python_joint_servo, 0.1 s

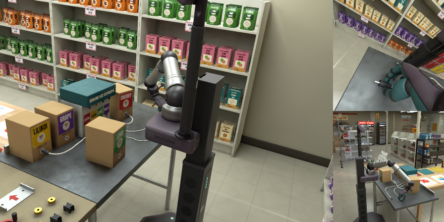R joints 55 73 14 61 143 -82 -14, 340 -443 15, -2 -9 -100, -97 24 0, 14, tips 15 32 125, 24 61 125, 6 62 125, -10 41 66, -21 39 59. Torso joints 787. Base. Camera -471 1263 885, 38 -83 -41, -89 -45 9
arm.servo_j([0.963, 1.276, 0.253, 1.059, 2.492, -1.425, -0.251])
arm.gripper.move(0.014)
arm.move_thumb(0.015, 0.032, 0.125)
arm.move_index(0.024, 0.061, 0.125)
arm.move_middle(0.006, 0.062, 0.125)
arm.move_ring(-0.010, 0.041, 0.066)
arm.move_little(-0.021, 0.039, 0.059)
torso.move(0.787)
base.move(0.000, 0.000, 0.000)

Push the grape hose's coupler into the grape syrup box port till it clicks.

arm.servo_j([0.962, 1.281, 0.252, 1.058, 2.492, -1.421, -0.249])
arm.gripper.move(0.000)
arm.move_thumb(0.017, 0.057, 0.115)
arm.move_index(0.022, 0.051, 0.121)
arm.move_middle(0.005, 0.053, 0.121)
arm.move_ring(-0.010, 0.041, 0.063)
arm.move_little(-0.020, 0.039, 0.057)
